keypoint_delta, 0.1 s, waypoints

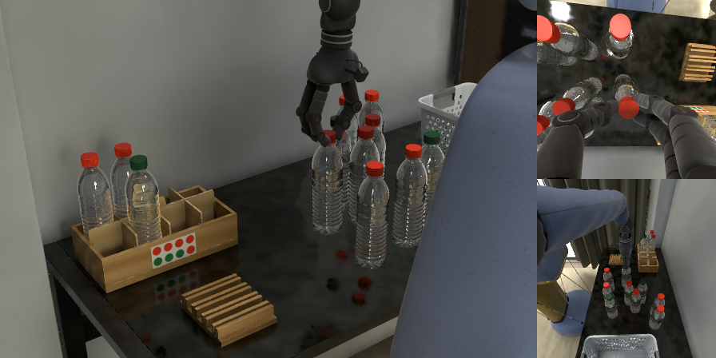R 110 640 1428, -6 100 -4, -82 -7 -57, 20, tips 0 -22 176, 15 21 178, -15 21 178. Camera 1643, -1 46 89, 100 2 0

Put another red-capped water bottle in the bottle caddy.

R435472509487499491512501508t500528487i500478490m500476490
